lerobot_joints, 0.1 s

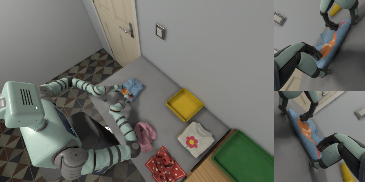R joints 57 34 -71 108 18 -80 93, 518 -12 23, 42 2 -91, 83 38 40, 37, tips 12 14 104, 18 64 105, 3 64 105. L joints 37 43 -52 117 15 -76 79, 510 114 23, 42 2 -91, -87 30 -39, 37, tips 12 -15 104, 18 -64 105, 3 -65 105. Torso joints 223. Base. Camera 354 -458 983, 23 42 -88, 76 -64 -11
{"right_j1.pos": 56.5, "right_j2.pos": 34.3, "right_j3.pos": -71.2, "right_j4.pos": 108.0, "right_j5.pos": 18.2, "right_j6.pos": -80.1, "right_j7.pos": 93.0, "right_grip.pos": 46, "right_thumb_x.pos": 12.3, "right_thumb_y.pos": 14.5, "right_thumb_z.pos": 104.4, "right_index_x.pos": 18.1, "right_index_y.pos": 64.5, "right_index_z.pos": 105.2, "right_middle_x.pos": 3.1, "right_middle_y.pos": 64.1, "right_middle_z.pos": 105.4, "left_j1.pos": 36.8, "left_j2.pos": 42.6, "left_j3.pos": -52.2, "left_j4.pos": 117.4, "left_j5.pos": 15.1, "left_j6.pos": -76.1, "left_j7.pos": 78.8, "left_grip.pos": 46, "left_thumb_x.pos": 12.1, "left_thumb_y.pos": -14.6, "left_thumb_z.pos": 104.1, "left_index_x.pos": 17.8, "left_index_y.pos": -64.1, "left_index_z.pos": 105.3, "left_middle_x.pos": 3.0, "left_middle_y.pos": -64.5, "left_middle_z.pos": 105.3, "t1.pos": 222.7, "forward.pos": 0.0, "left.pos": 0.0, "turn_left.pos": 0.0}

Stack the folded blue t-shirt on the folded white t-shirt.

{"right_j1.pos": 56.6, "right_j2.pos": 34.2, "right_j3.pos": -71.2, "right_j4.pos": 107.8, "right_j5.pos": 18.1, "right_j6.pos": -79.9, "right_j7.pos": 93.0, "right_grip.pos": 46, "right_thumb_x.pos": 13.3, "right_thumb_y.pos": 15.2, "right_thumb_z.pos": 104.4, "right_index_x.pos": 18.0, "right_index_y.pos": 63.8, "right_index_z.pos": 105.2, "right_middle_x.pos": 3.1, "right_middle_y.pos": 63.1, "right_middle_z.pos": 105.4, "left_j1.pos": 36.9, "left_j2.pos": 42.6, "left_j3.pos": -52.2, "left_j4.pos": 117.3, "left_j5.pos": 15.1, "left_j6.pos": -75.9, "left_j7.pos": 78.8, "left_grip.pos": 45, "left_thumb_x.pos": 12.3, "left_thumb_y.pos": -15.0, "left_thumb_z.pos": 104.1, "left_index_x.pos": 17.8, "left_index_y.pos": -63.1, "left_index_z.pos": 105.3, "left_middle_x.pos": 3.0, "left_middle_y.pos": -64.1, "left_middle_z.pos": 105.3, "t1.pos": 222.6, "forward.pos": 0.0, "left.pos": 0.0, "turn_left.pos": 0.0}
